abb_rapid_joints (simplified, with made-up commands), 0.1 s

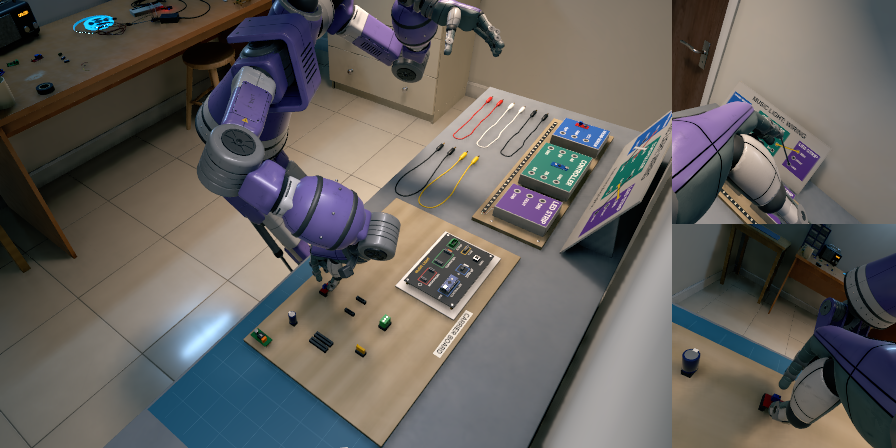R joints -55 94 52 96 108 -97 -143, 248 -459 40, -10 -7 -99, -87 48 6, 8, tips 15 31 124, 15 64 125, 7 44 74, -10 40 66. L joints 73 15 -25 139 28 -102 100, 475 2 364, 34 -81 -48, -92 -38 0, 96, tips 15 12 123, 21 -106 124, 4 -106 125, -13 -107 122. Torso joints 433. Base. Camera 477 -1101 864, -21 69 -70, 96 26 -4
T_ROB_R: MoveAbsJ [-55.2,94.4,52.0,95.9,108.0,-96.6,-142.5], v10, fine, tool0;
T_ROB_R: g_MoveTo 8.3;
T_ROB_R: Set_thumb [14.7,30.7,124.4];
T_ROB_R: Set_index [15.2,63.9,125.2];
T_ROB_R: Set_middle [6.7,44.0,74.2];
T_ROB_R: Set_ring [-10.0,40.2,66.0];
T_ROB_L: MoveAbsJ [73.1,15.5,-24.7,139.3,28.1,-102.4,99.5], v10, fine, tool0;
T_ROB_L: g_MoveTo 96.0;
T_ROB_L: Set_thumb [15.0,12.0,123.1];
T_ROB_L: Set_index [21.1,-105.6,124.2];
T_ROB_L: Set_middle [4.0,-106.2,125.3];
T_ROB_L: Set_ring [-12.6,-106.9,121.5];
Set_torso [433.0];
Set_base [0.0,0.0,0.0];

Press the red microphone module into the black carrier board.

T_ROB_R: MoveAbsJ [-55.9,95.1,51.3,95.3,108.1,-95.3,-143.0], v40, fine, tool0;
T_ROB_R: g_MoveTo 8.1;
T_ROB_R: Set_thumb [14.7,30.3,124.6];
T_ROB_R: Set_index [15.0,64.2,125.2];
T_ROB_R: Set_middle [6.7,43.9,74.2];
T_ROB_R: Set_ring [-10.0,40.5,65.4];
